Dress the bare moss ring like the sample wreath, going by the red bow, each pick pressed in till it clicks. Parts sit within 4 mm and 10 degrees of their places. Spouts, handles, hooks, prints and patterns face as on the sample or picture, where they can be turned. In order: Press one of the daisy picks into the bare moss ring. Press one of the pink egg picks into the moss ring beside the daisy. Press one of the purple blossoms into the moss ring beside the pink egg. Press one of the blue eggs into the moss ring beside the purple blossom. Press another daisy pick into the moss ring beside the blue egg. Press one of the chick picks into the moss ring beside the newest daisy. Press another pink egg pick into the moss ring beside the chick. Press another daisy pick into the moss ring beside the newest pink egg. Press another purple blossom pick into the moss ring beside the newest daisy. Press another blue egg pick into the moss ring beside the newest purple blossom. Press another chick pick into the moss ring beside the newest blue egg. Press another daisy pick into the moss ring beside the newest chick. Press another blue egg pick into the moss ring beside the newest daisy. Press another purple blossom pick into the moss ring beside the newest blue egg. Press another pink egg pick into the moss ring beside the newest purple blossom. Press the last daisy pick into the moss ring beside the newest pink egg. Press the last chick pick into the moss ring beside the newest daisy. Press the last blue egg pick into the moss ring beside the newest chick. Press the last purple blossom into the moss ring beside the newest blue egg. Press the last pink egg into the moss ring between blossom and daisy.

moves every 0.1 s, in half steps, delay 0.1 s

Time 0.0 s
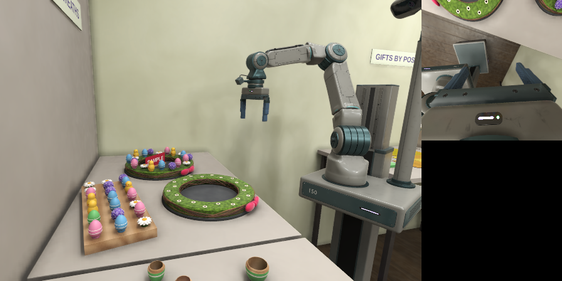C511 R546528505501600500438500579110e631459525

hold
B505500495
B516500481
B533499462
B547498445
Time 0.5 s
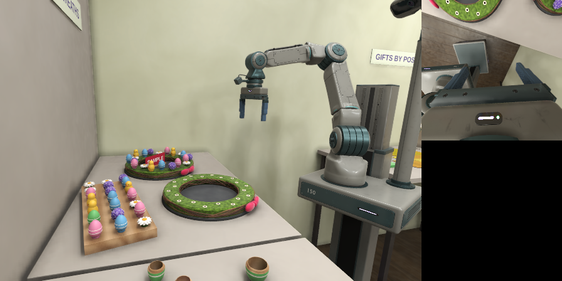C511 R543528506500600500442500581110e628459522

R498502500 B556497435
B558496433
R500500502 B555497437
B546498449
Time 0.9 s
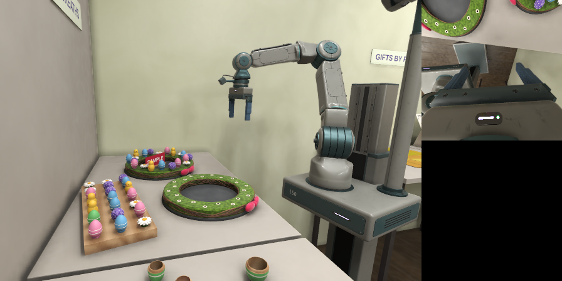C511 R530528512501600500456500590110e619459515

B533499465
B516499481
hold
R502498500
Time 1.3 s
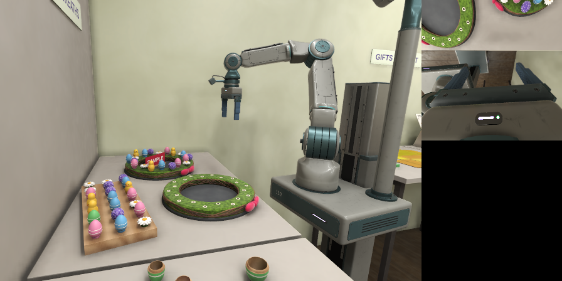C511 R523528515501600500464500593110e610459509

hold
hold
hold
hold
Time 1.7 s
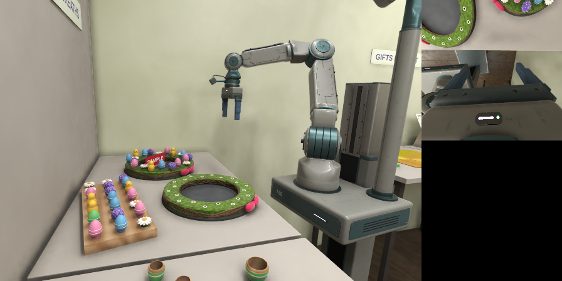C511 R523528515501600500464500593110e610459509

B500500500
R496494496500498502500
R491482489502498504500e501492486
R484470479505494508500e502484470
R476458470507492511500e503478456
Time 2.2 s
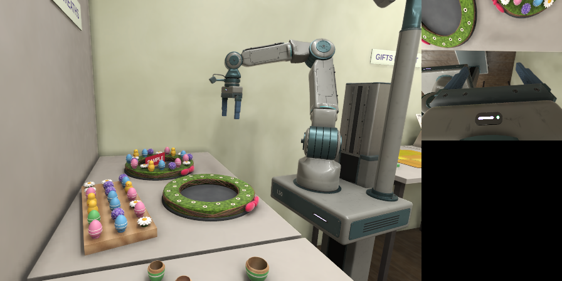C511 R523526514499600500463499593110e610459509

R466448457509488515500e502474446
R459440443511484517500e497472434
R452438428513480517500e490470423
R443444412515478517500e481470413
